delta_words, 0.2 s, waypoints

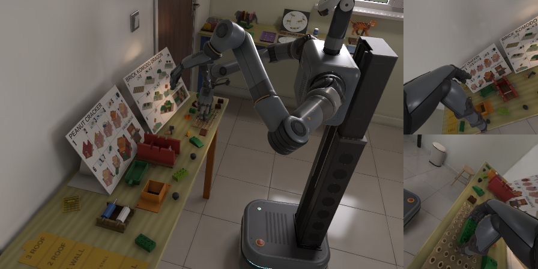R 89 950 1474, 0 100 2, -31 2 -95, 58, tips 17 5 124, 27 80 124, 6 79 124, -13 42 57. L 5 554 1045, 0 100 0, 99 0 -12, 96, tips 17 13 122, 29 -106 123, 6 -107 125, -18 -107 121. Camera 977, 4 59 81, 100 -7 0

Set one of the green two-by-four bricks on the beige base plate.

R down 2 tipaway 0 close 15t502531497i499486498m500486498r500500500 L left 1 away 1
